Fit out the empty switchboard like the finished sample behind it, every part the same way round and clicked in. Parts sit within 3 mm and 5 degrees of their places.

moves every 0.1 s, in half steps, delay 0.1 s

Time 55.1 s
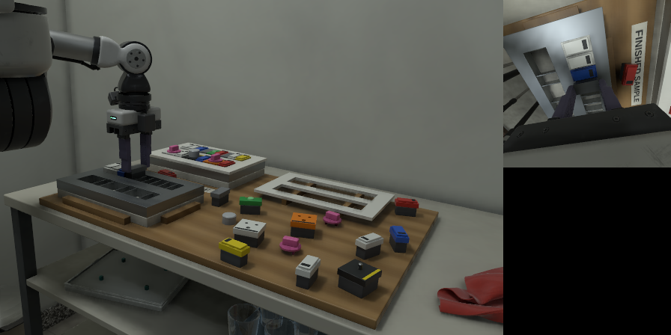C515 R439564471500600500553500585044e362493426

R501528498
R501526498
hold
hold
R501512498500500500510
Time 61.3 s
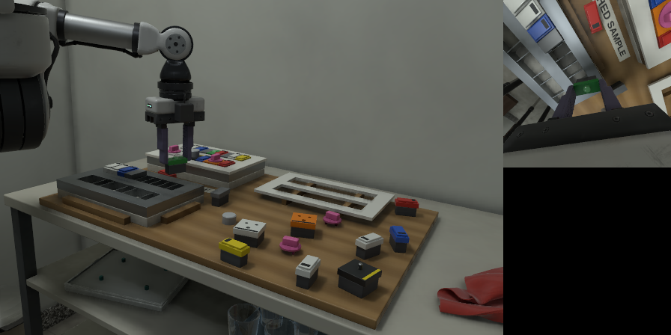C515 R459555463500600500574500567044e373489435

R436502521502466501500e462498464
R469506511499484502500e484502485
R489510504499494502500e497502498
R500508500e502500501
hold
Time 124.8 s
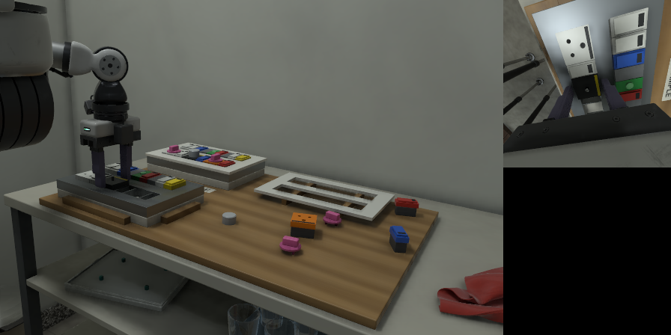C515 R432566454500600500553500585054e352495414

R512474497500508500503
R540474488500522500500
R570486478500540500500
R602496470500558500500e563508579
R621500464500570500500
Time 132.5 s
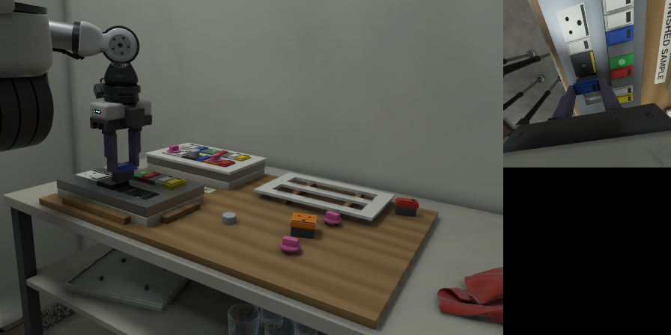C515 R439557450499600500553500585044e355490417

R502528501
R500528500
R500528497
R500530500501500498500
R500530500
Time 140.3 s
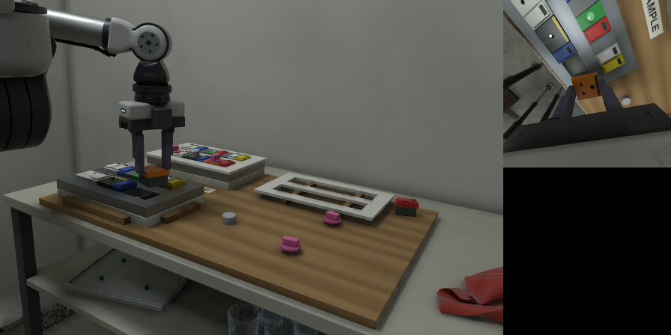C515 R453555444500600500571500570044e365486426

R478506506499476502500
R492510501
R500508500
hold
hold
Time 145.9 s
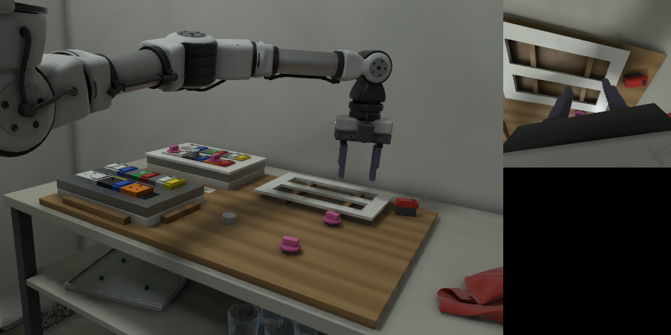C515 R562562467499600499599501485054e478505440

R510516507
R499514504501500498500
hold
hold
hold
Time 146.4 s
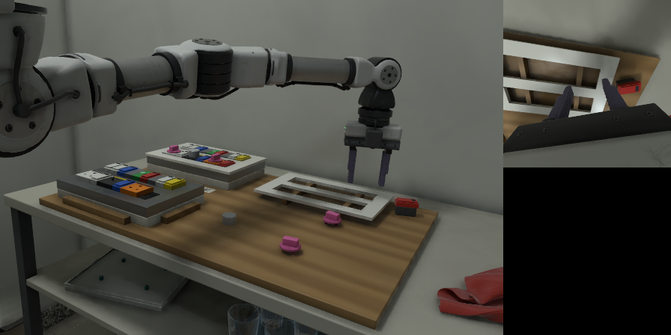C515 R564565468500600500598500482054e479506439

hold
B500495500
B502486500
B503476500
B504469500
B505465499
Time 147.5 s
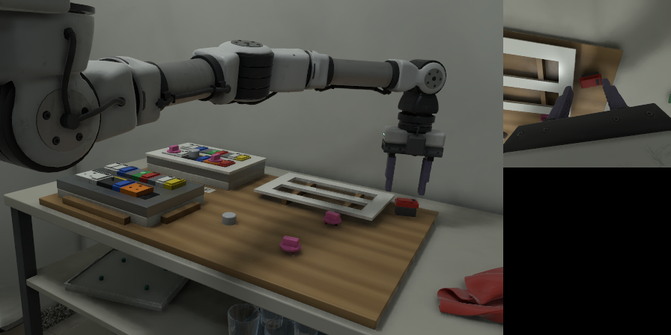C515 R583565455500600500598500482054e498506426

hold
hold
hold
hold
hold
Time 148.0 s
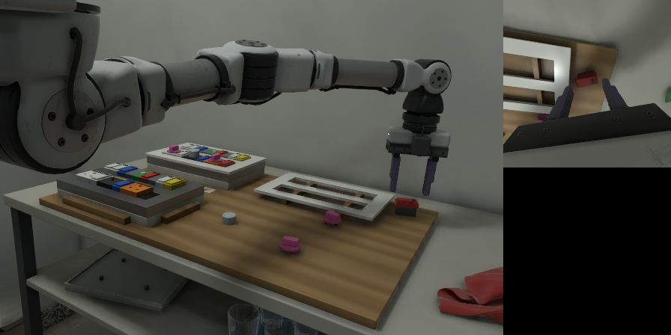C515 R584565455500600500598500482054e498506426

hold
R499512502500502500500
R498524503500504500500
R498532503
R502528501500500500460
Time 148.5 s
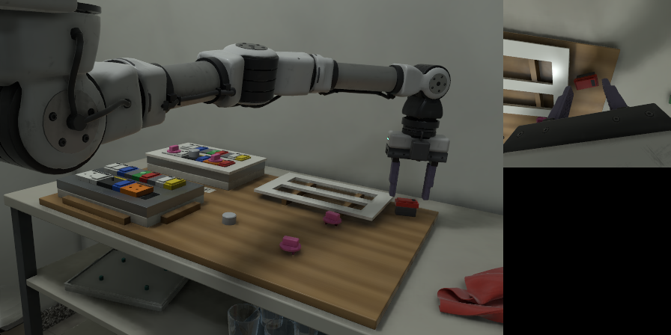C515 R584568456500600500598500481054e498507426

R501518498500500500460
R500510500500500500460
hold
R500500500500500500460
R500500500500500500490
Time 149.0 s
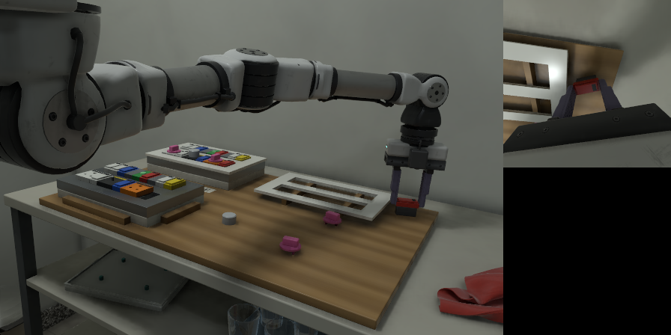C515 R584571456500600500598500481044e498509427

R500500500500500500490
R500500500500500500490
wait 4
R500484500
R500464500
R491434498501498498500
R477420497500494500500
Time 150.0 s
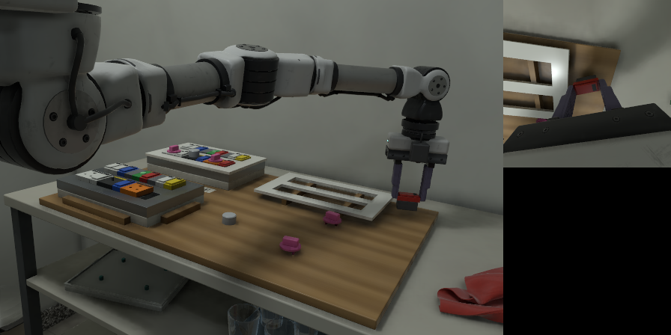C515 R583565455500600500598500481044e497506427

R442434496500484500500
R406464491499474502500
R377488489500468500500
R364498486497464500500
R358500484497464500500
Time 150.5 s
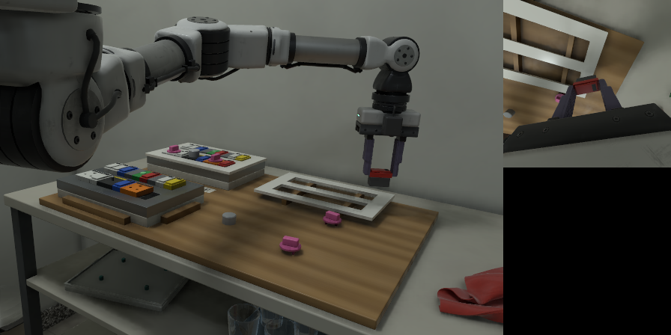C515 R560555453501600501600499503044e470496438

R358502484499462502500
R358500484499462502500
R358502484499462502500
R357500486497462500500
R358500484497462500500
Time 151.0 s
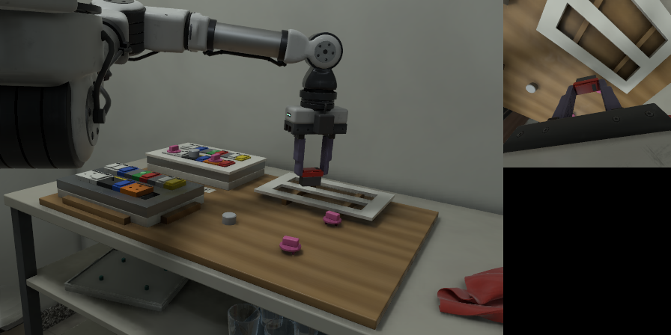C515 R528555449500600501595499532044e442491440

R358500484499462502500
R360502486499462502500e366490455
R360502486499462502500
R360502486499462502500
R360500486500464500500
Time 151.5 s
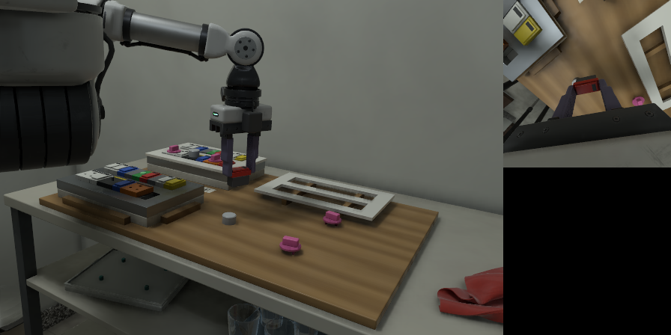C515 R492556445500600500579500561044e407487430

R360500486500464500500
R364500486499464502500
R376500488499466502500
R407500489499474502500
R439502494500484500500
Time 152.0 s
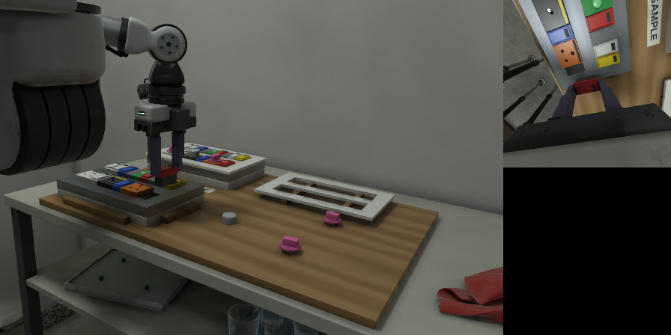C515 R457555441500600500556500583044e376484403

R471506498
R490510500500498500500
R500508500
hold
hold
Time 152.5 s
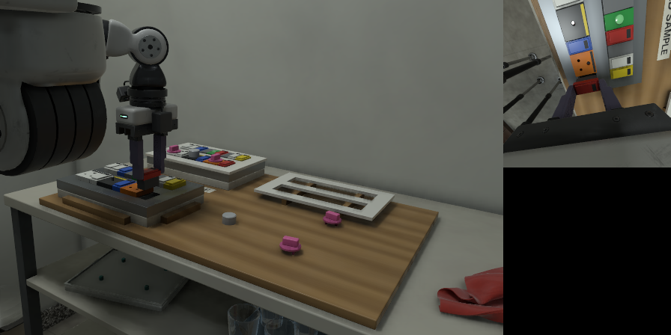C515 R453557441500600500553500585044e374485399

hold
R502508501
R504518501e498516509
R503526500e500518510
R500528500
R500530500
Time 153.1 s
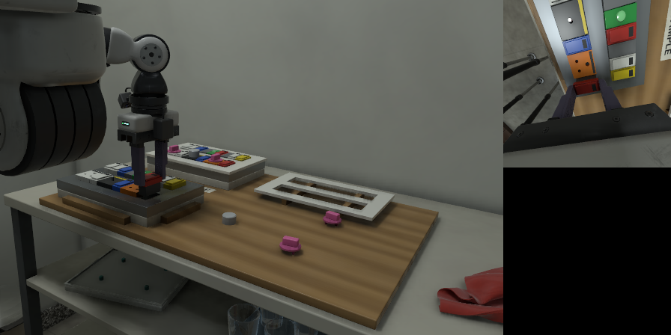C515 R454561441500600500553500585044e374487401

R500530500
R502530501
R502530501
R502526501
R502528501
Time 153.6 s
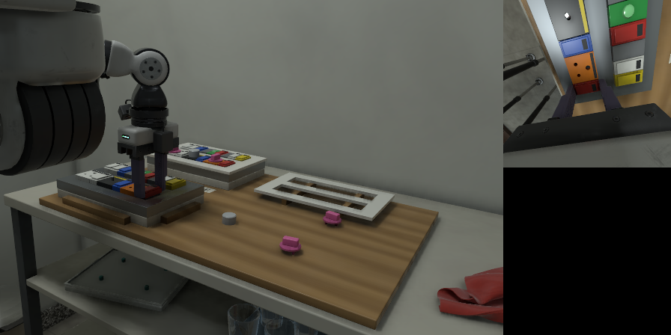C515 R454567441500600500553500585044e374490403

hold
hold
R502512501500500500510
R502504501
R502502501
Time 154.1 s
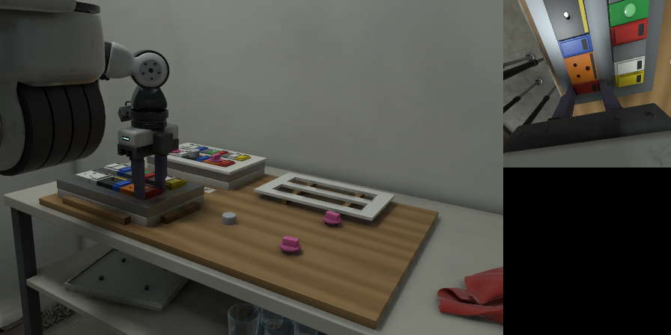C515 R454567441500600500553500585044e374490402

R502500501
hold
R500500500
hold
hold
R500486500500500500484
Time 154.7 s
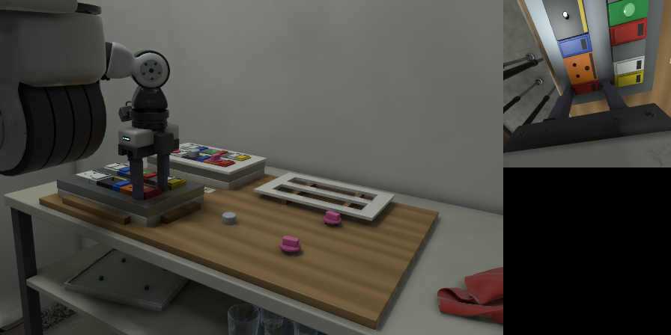C515 R454567441500600500553500585054e374490403

R500472500
R506472502500506500500
R519484505500516500500
R547494511500542500500
R577498518500568500500
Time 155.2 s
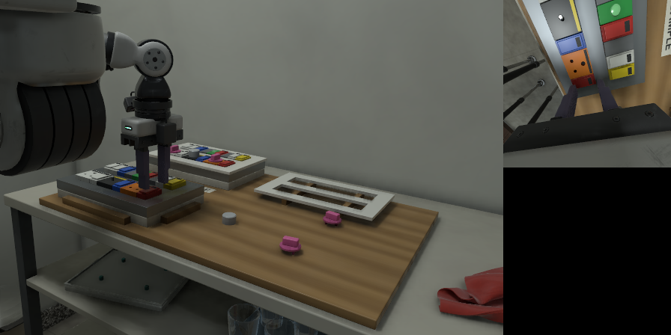C515 R456562441500600500559500580038e375488403

R602500525500592500500
R616502529500604500500
R622502528500608500500e598536593
R622500528500610500500e605534583
R622500528500610500500
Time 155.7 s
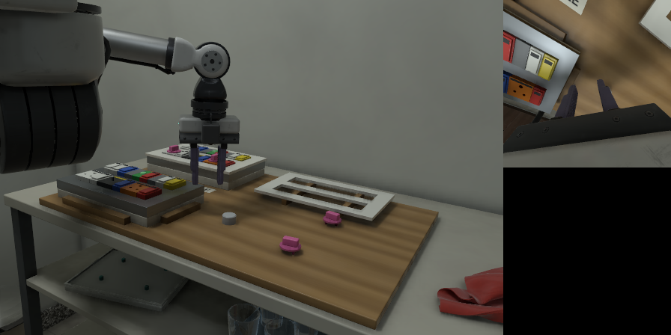C515 R484562448500600500600500509038e394493424

R622500528500610500500
R622500528501610498500
R622500531500612497500
R622500531500612500500
R622500528500610500500
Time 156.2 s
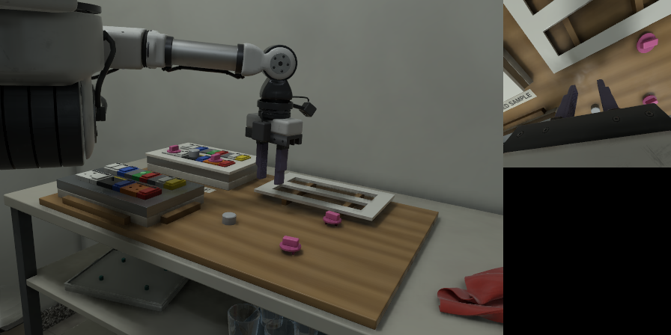C515 R518562457500600500555500417038e429501441

R622500528501610498500
R621500530500610497500
R616500529501606498500
R606502526501596498500
R578504520501572498500
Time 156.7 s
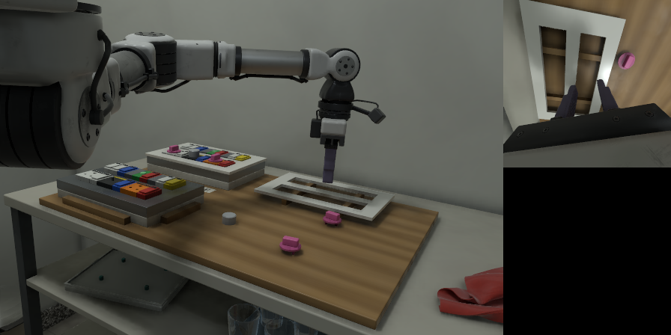C515 R545562463500600500474499404038e455504443

R549506515501546498500
R520510510501522498500
R506514505
hold
R500504500
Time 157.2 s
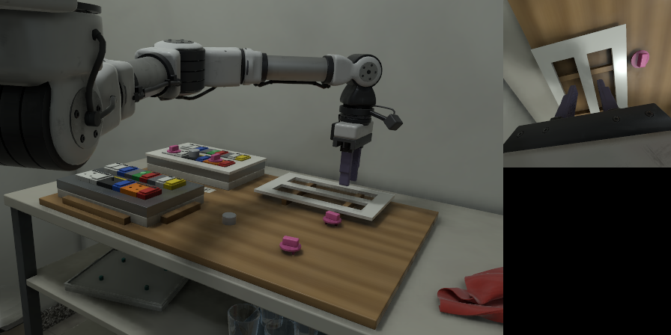C515 R554564465500600500447500415038e467507441

hold
hold
R498510503
R496520505
R494530505
R495532504
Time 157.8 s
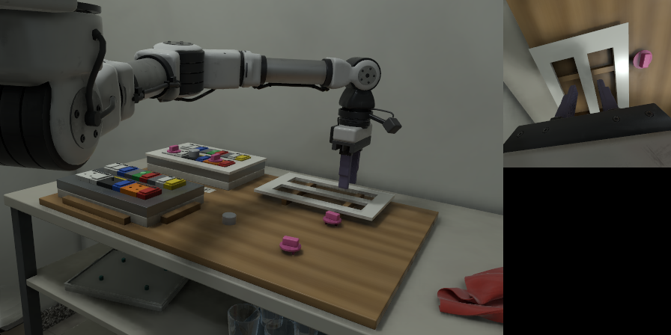C515 R554566466500600500447500415038e467508441

R498528503
R499522502500500500462
R500514500
R500508500
hold
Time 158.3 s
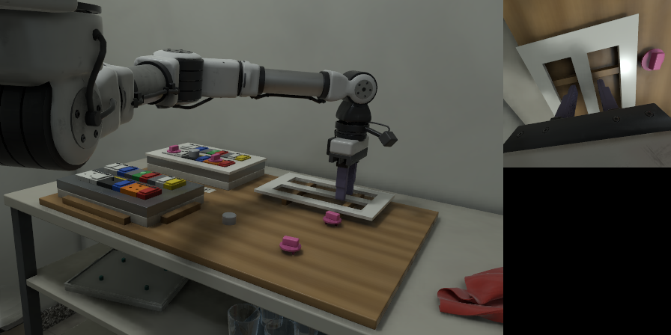C515 R553573466500600500447500415035e466511441

hold
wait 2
R500484500
R497462500
R483432499
R462418496
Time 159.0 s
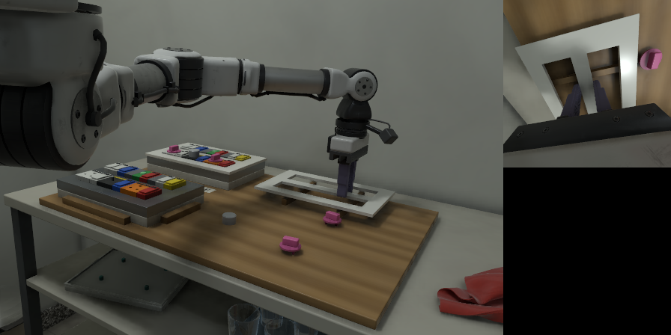C515 R553568466500600500447500415024e465508441

R429436494
R405470490
R386494488
R381498487e379500500
R380498486e379506493
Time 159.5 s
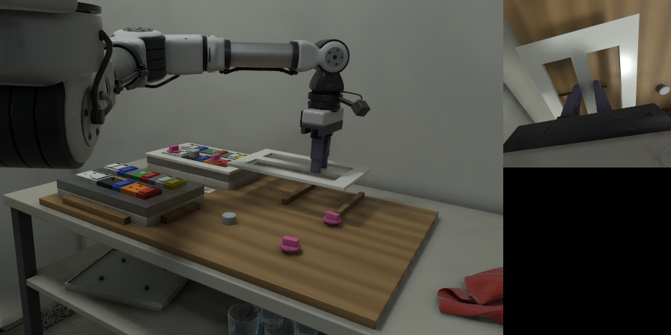C515 R535558464501600500447501415024e447502443

R380500486e381502484
R379500487e384500477
R379502487
R379500487
R380500486
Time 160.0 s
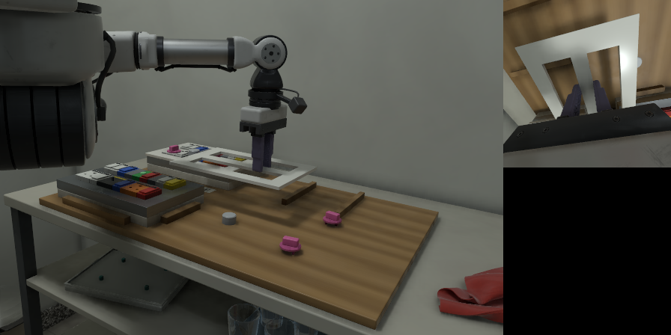C515 R504558461501600500447501415024e416503438

R380500486
R380500489
R380500489
R381500487
R384500487
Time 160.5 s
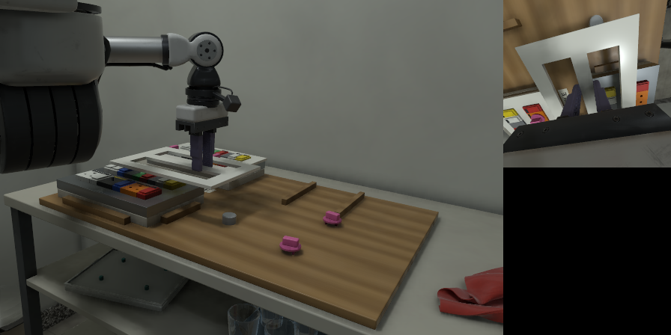C515 R474558457501600500447500415024e390504424

R392500490
R416500491
R444502495
R474508498
R490516500
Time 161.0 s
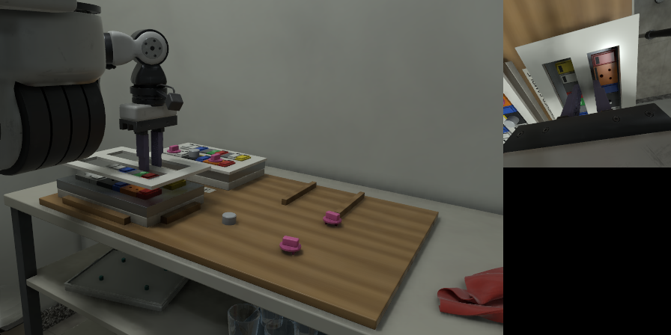C515 R449558454500600500447500415024e372506406

R500516500
R500512500
R503506500
R502504501
hold
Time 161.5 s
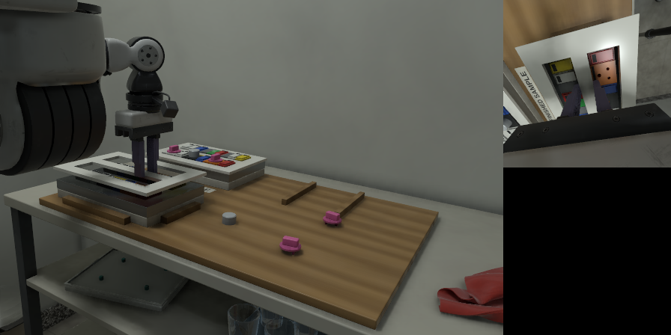C515 R449561454500600500447500415024e372507406

hold
hold
R499500502
R499504502
R497508500
R498510499
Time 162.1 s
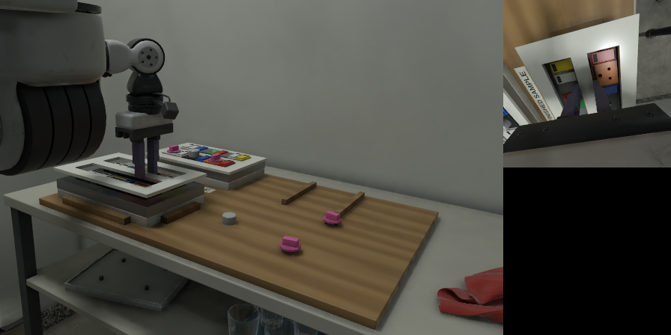C515 R449562455500600500447500415024e372507406

R500512500
R500510500
R500508500
hold
hold
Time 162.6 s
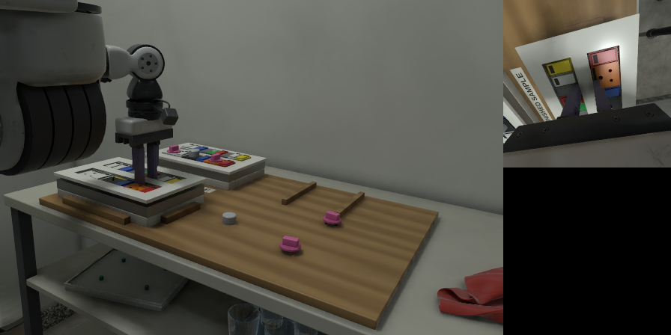C515 R448565454500600500447500415024e372509406

hold
R500500500500502500510
R500500500500502500508
hold
hold
hold
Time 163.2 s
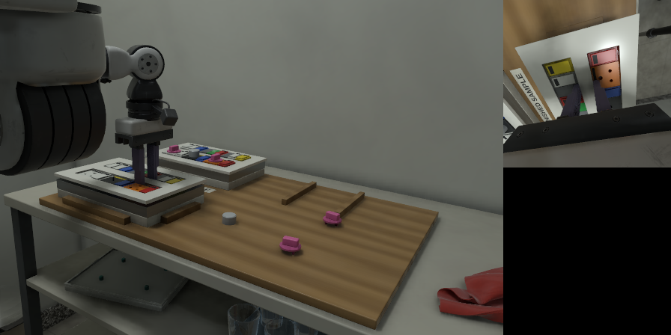C515 R448565454500600500447500415030e372509406

hold
R500496500
R500488500
R490486507500500500479
R471494518
R458500526500498500482
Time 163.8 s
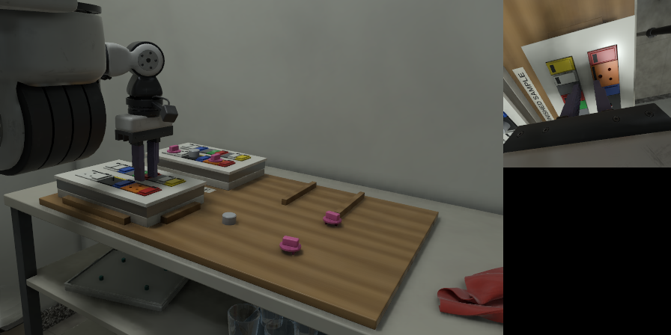C515 R448563455500600500446500416018e372508406

R454500530
R465498523500500500500
R480500513
hold
R500500500
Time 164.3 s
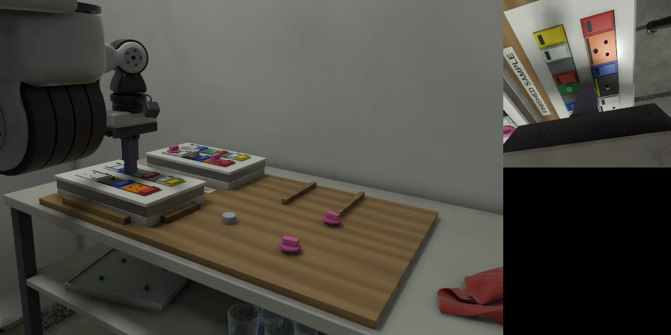C515 R439563460500600500447500415000e370508402

hold
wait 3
R500506500
R500512500
R500520500
R500524500
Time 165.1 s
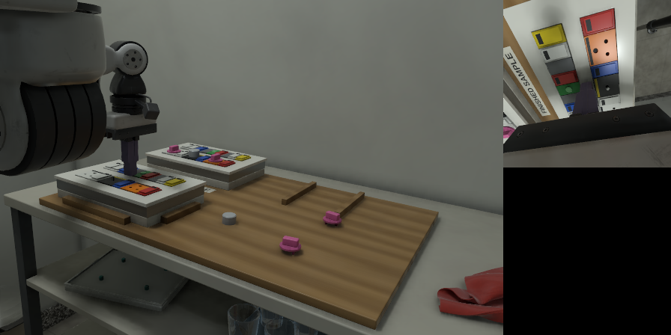C515 R439564460500600500447500415000e370509402

R500524500
R500526500
R500528500
hold
hold
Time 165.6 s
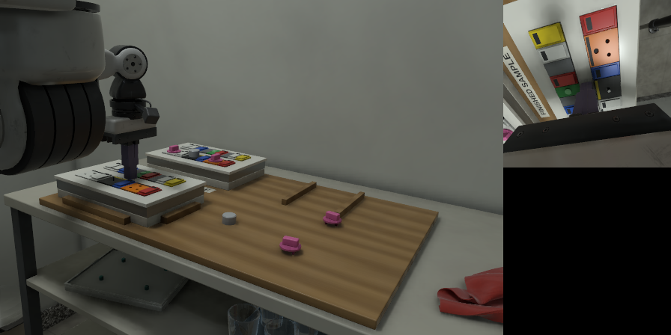C515 R439565461500600501447501415000e370510402

R500508500e498508499
R500492500e500502500
R501480498500502500500
R506474495500506500523
R526482482500526500500
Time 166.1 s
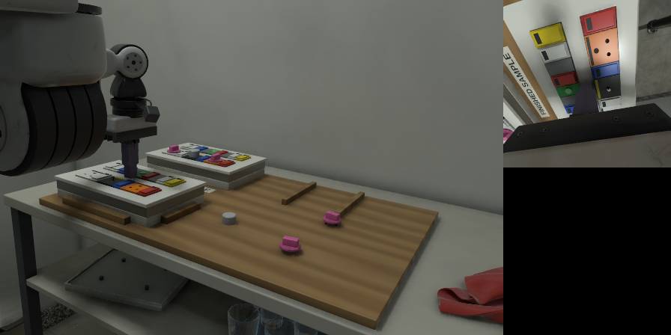C515 R439563460500600500446500416000e370509403

R550494468500550500500
R579500447500580500500
R601500431500602500500
R613500425500614500500
R614500424500618500500
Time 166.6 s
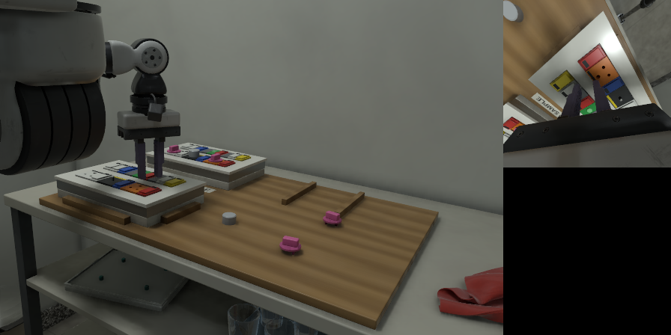C515 R457562449500600500407500463023e377509412

R614502424498618499500
R614500421498618499500
R614500424500616500500
R614500424500616500500e614508575
R614500424500618500500e623510569
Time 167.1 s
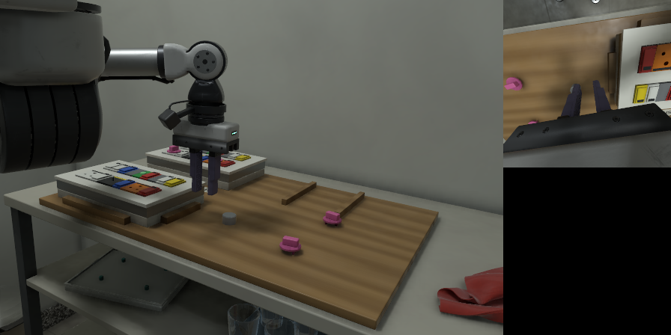C515 R483562431500600500415500553023e393510427

R614500424498618499500e635512561
R612500427498614499500
R604502431498606499500
R580512445500582500500
R552518465500554500500
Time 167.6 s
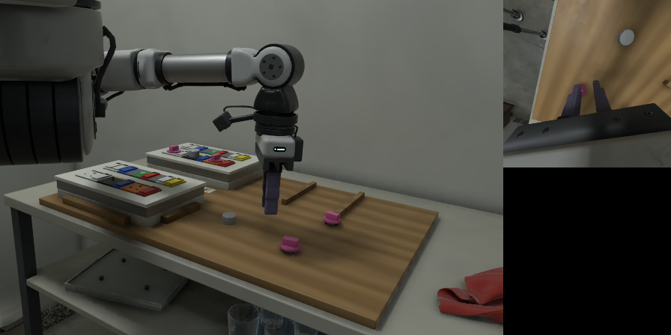C515 R514562411500600500507500600023e432511443

R525524484500526500500
R508522496
R500514500500500497500
hold
hold
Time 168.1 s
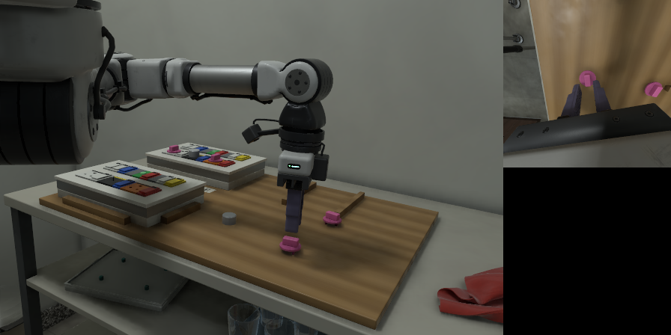C515 R519567408500600500524500597023e437513443

R500500500
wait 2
R500506500500506500500
R499514502500512500500
R500520503500514500500
R500522503500512500500
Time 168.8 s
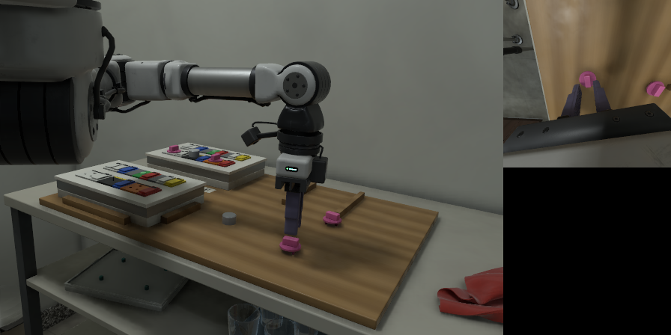C515 R519568408500600500528500596023e436514443

R499524502500508500500
R500522500500504500477
R500514500
R500508500
hold
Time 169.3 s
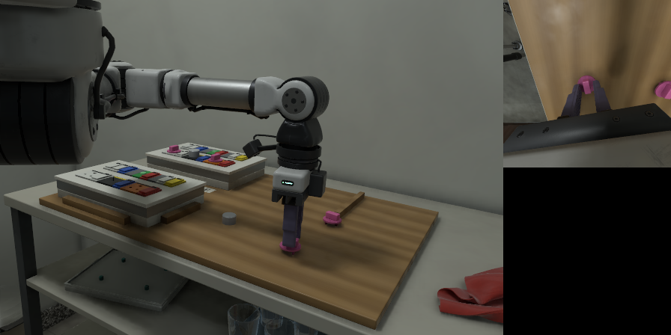C515 R519573408500600500534500594023e436517443

hold
hold
hold
hold
hold
R498484503500496500500
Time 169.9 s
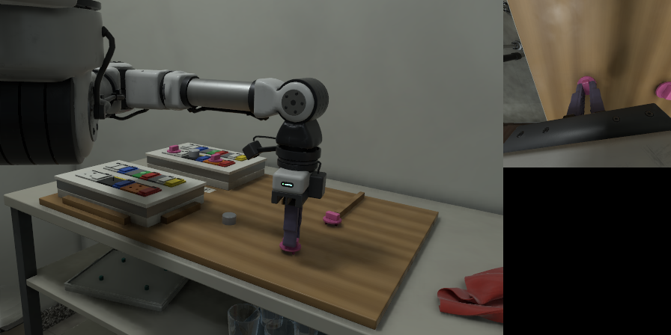C515 R519574408500600500534500594011e436517443

R491464505500488500500
R472434516500464500500
R451416528500436500500
R430430539500410500500
R415462545499394502500
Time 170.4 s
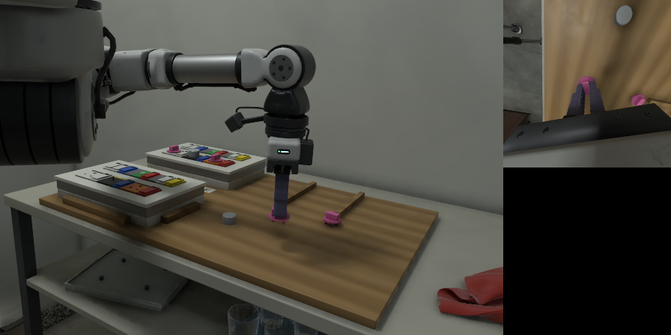C515 R510558413501600500493500600011e424509441

R411488550499386502500
R411496550499384502500
R411500547500384500500e401496449
R409500549500384500500
R411500550502384501500
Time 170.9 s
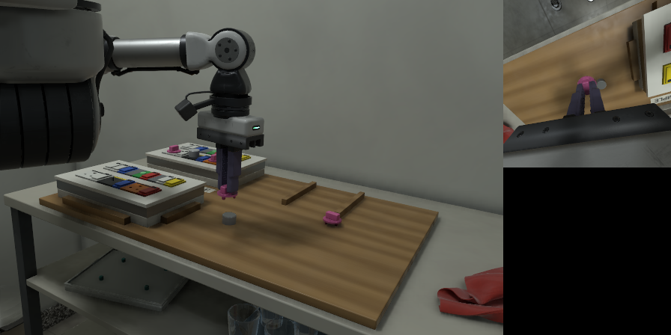C515 R487557426501600500412501547011e397507429

R411500550500384503500
R411502550499384502500
R411500550500384500500
R411500550500386500500
R411500550502386501500
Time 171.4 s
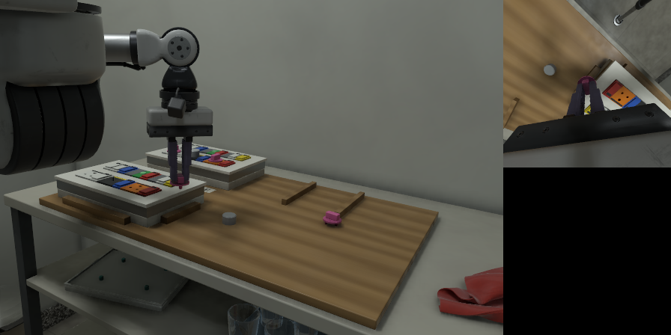C515 R464557438500600500414500449011e378503412

R411500550502384501500
R411500550500384500500
R411500550500384500500
R411500550500384500500
R411500550502384501500
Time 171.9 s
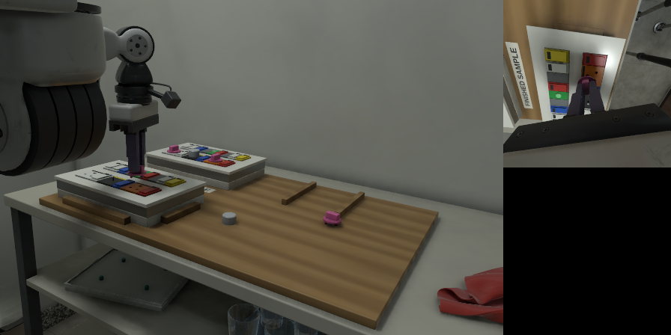C515 R443557450501600500488500401011e369500400

R409500549502386501500
R413500547502390501500
R420500545500396500500
R440500535500420500500
R460502522500448500500
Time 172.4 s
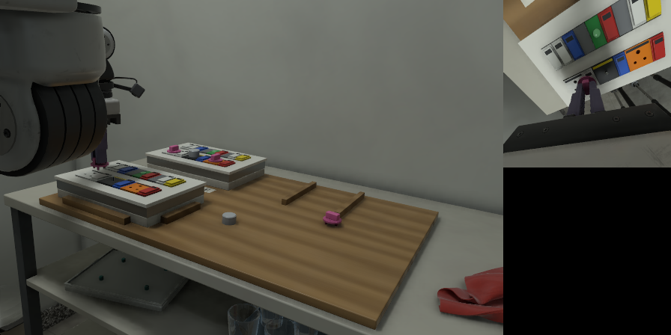C515 R421557461501600500575500434011e365496391

R481508511500474503500
R495512504
R500510500
hold
hold
